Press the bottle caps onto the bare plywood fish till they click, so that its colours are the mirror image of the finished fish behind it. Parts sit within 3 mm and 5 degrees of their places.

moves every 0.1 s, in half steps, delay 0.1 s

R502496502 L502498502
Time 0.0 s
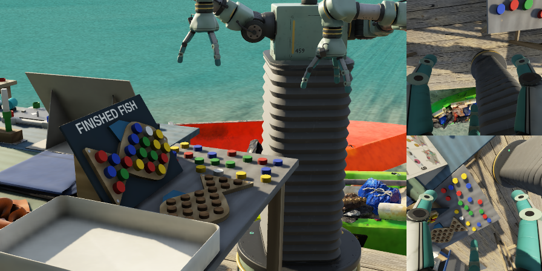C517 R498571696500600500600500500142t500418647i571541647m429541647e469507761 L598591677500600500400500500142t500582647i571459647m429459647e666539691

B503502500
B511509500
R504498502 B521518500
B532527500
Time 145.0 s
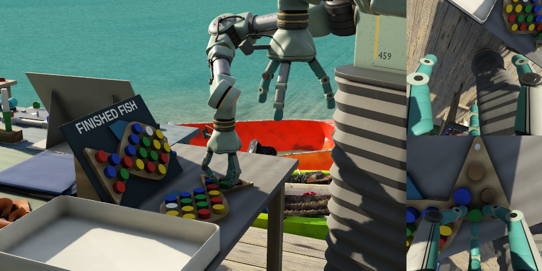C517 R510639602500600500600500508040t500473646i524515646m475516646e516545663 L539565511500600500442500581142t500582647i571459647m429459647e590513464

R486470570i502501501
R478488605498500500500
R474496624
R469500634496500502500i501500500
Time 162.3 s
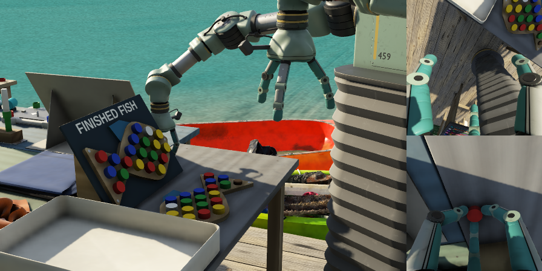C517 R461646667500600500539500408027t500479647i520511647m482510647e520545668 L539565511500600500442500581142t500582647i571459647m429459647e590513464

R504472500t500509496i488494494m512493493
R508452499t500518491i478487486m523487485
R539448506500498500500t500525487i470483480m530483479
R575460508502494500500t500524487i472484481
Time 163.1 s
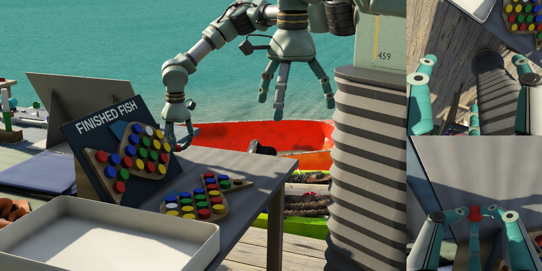C517 R479637665499600501544501410023t500481646i518510646m484509646e534534685 L539565512500600500442500581142t500582647i571459647m429459647e590513464

R603490400500490498500
R594492389500490498500
R583494382500488498500
R579496378500488500500
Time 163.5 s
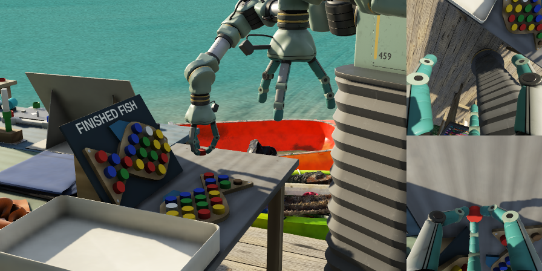C517 R497636649500600501549501413023t500481646i518510646m484509646e536533687 L539565511500600500442500581142t500582647i571459647m429459647e590513464

R575498377500488500500
R573498377498488500500
R570500375498488498500e436528437
R569502377498488498500e433532427
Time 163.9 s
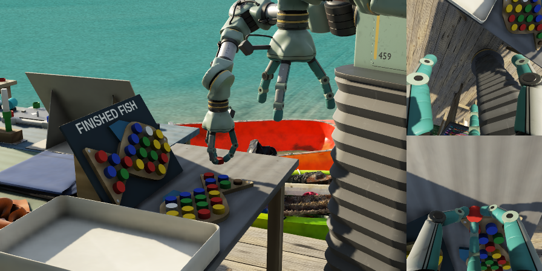C517 R509636628500600500555501417023t500481646i518510646m484509646e529537680 L539565511500600500442500581142t500582647i571459647m429459647e590513464

R558504393500490500500
R549506416500492500500
R531504450
hold
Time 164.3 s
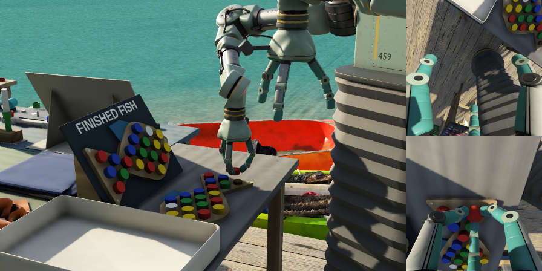C517 R519637610500600500560500420023t500481646i518510646m484509646e520542669 L539565511500600500442500581142t500582647i571459647m429459647e590513464

R507498495
hold
hold
R500508500
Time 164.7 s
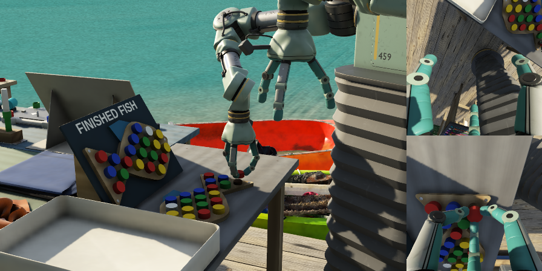C517 R520638608500600500560500420023t500481646i518510646m484509646e519542668 L539565512500600500442500581142t500582647i571459647m429459647e590513464

R496520500
R498532500
R498536500
R502538500
